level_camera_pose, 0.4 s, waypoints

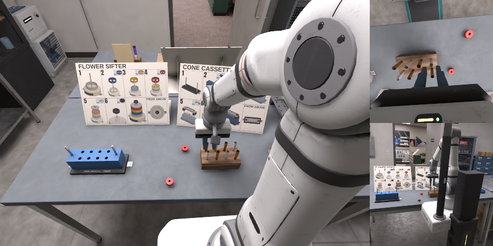R 89 540 386, 0 100 0, -100 0 -2, 23. Base. Camera 684, 0 73 68, 100 0 0
R522635347500600500400500498023 B500500500

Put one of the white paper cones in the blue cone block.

R522647347500600500400500498023
